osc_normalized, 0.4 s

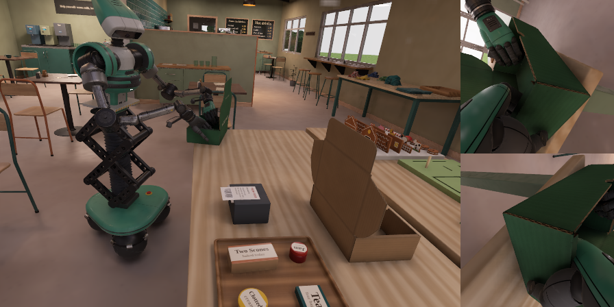R 580 -124 830, 74 -16 -66, -10 94 -34, 4, tips 17 43 123, 20 63 125, 4 60 124, -12 56 120, -28 61 109. L 539 138 832, 44 -4 -90, -5 100 -6, 4, tips 16 -38 122, 21 -56 124, 4 -57 125, -12 -58 121, -28 -59 109. Base. Camera 933 -1396 1315, -16 91 -39, 98 20 5

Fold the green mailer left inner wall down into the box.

[0.000, 0.000, 0.000, 0.000, 0.000, 0.000, 1.00, 0.000, 0.000, 0.000, 0.000, 0.000, 0.000, 0.000, 0.000, 0.000, 0.000, 0.000, 0.000, 0.000, 0.000, 0.000, -0.003, 0.007, -0.004, 0.126, -0.218, 0.000, 1.00, -0.011, 0.049, 0.024, -0.004, -0.026, 0.011, 0.000, -0.010, 0.010, -0.002, -0.008, 0.002, -0.004, 0.010, 0.001, 0.000, 0.000, 0.000]
